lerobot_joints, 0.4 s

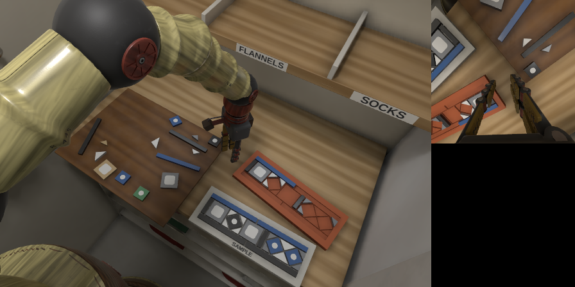R joints 9 32 33 76 0 39 31, 659 -97 63, -1 0 -100, 63 78 -1, 37. Torso joints 263. Base. Camera 193 -290 845, 49 27 -83, 52 -85 3
{"j1.pos": 8.8, "j2.pos": 32.2, "j3.pos": 33.1, "j4.pos": 75.8, "j5.pos": -0.3, "j6.pos": 39.0, "j7.pos": 30.6, "grip.pos": 28, "t1.pos": 262.9, "forward.pos": 0.0, "left.pos": 0.0, "turn_left.pos": 0.0}

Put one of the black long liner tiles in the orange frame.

{"j1.pos": -0.9, "j2.pos": 30.2, "j3.pos": 34.2, "j4.pos": 78.3, "j5.pos": 0.7, "j6.pos": 37.1, "j7.pos": 68.5, "grip.pos": 17, "t1.pos": 262.9, "forward.pos": -0.1, "left.pos": 0.0, "turn_left.pos": 0.0}
